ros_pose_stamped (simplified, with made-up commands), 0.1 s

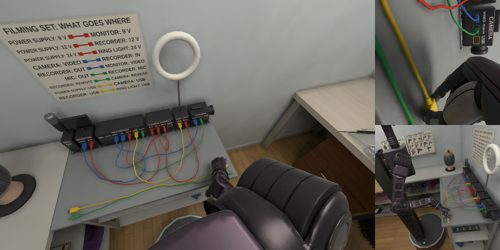R 242 -346 11, -12 -63 -77, 97 -23 3, 5, tips 12 26 104, 13 51 106, 5 37 59, -8 34 53, -18 33 48. Base. Head -35 52. Camera 110 -45 702, 50 -35 -79, -58 -82 0
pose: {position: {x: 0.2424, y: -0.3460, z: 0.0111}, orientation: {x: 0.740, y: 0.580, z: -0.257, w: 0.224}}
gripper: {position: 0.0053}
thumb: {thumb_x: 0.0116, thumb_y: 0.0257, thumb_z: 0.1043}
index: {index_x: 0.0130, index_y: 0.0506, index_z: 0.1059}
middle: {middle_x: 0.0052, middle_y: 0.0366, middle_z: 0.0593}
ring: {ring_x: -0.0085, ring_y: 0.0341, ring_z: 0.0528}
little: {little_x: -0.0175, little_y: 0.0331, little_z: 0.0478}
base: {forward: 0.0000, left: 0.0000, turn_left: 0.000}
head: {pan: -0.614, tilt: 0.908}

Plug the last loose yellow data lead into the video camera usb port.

pose: {position: {x: 0.2416, y: -0.3454, z: 0.0199}, orientation: {x: 0.740, y: 0.580, z: -0.258, w: 0.222}}
gripper: {position: 0.0000}
thumb: {thumb_x: 0.0136, thumb_y: 0.0387, thumb_z: 0.1003}
index: {index_x: 0.0150, index_y: 0.0366, index_z: 0.1009}
middle: {middle_x: 0.0052, middle_y: 0.0366, middle_z: 0.0569}
ring: {ring_x: -0.0085, ring_y: 0.0342, ring_z: 0.0511}
little: {little_x: -0.0171, little_y: 0.0331, little_z: 0.0470}
base: {forward: 0.0001, left: 0.0002, turn_left: 0.000}
head: {pan: -0.615, tilt: 0.908}
